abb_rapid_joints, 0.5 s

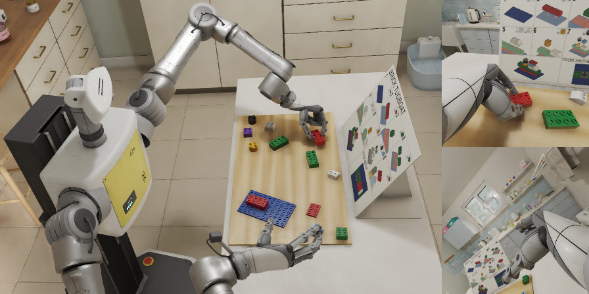R joints 36 52 -10 112 -111 36 -100, 635 -128 272, 23 96 -14, 97 -21 15, 104, tips 9 -10 133, 25 112 135, 7 113 135, -11 113 131. L joints 99 99 -120 105 -116 20 -83, 604 455 41, 34 -45 -83, -80 -60 0, 14, tips 15 -29 134, 17 -70 135, 7 -48 69, -11 -45 61. Torso joints 599. Camera 790 -843 1216, -29 68 -68, 95 29 -11
T_ROB_R: MoveAbsJ [36.4,52.5,-10.1,111.6,-111.4,36.2,-99.6], vmax, fine, tool0;
T_ROB_R: g_MoveTo 103.7;
T_ROB_R: Set_thumb [8.8,-9.9,133.1];
T_ROB_R: Set_index [24.9,112.2,134.9];
T_ROB_R: Set_middle [6.5,112.7,135.4];
T_ROB_R: Set_ring [-11.4,113.1,131.4];
T_ROB_L: MoveAbsJ [99.3,99.3,-120.0,105.2,-115.9,19.9,-83.4], vmax, fine, tool0;
T_ROB_L: g_MoveTo 13.7;
T_ROB_L: Set_thumb [15.0,-28.7,133.8];
T_ROB_L: Set_index [17.2,-69.6,135.0];
T_ROB_L: Set_middle [6.7,-47.6,68.7];
T_ROB_L: Set_ring [-10.9,-45.2,61.2];
Set_torso [599.3];

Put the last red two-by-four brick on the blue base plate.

T_ROB_R: MoveAbsJ [36.4,52.5,-10.2,111.5,-111.3,36.2,-99.6], vmax, fine, tool0;
T_ROB_L: MoveAbsJ [103.7,94.8,-108.8,123.6,-129.0,51.8,-50.8], vmax, fine, tool0;
T_ROB_L: g_MoveTo 0.5;
T_ROB_L: Set_thumb [19.0,-63.7,120.8];
T_ROB_L: Set_index [22.8,-34.7,119.1];
T_ROB_L: Set_middle [6.7,-47.9,68.1];
T_ROB_L: Set_ring [-10.8,-46.0,60.8];
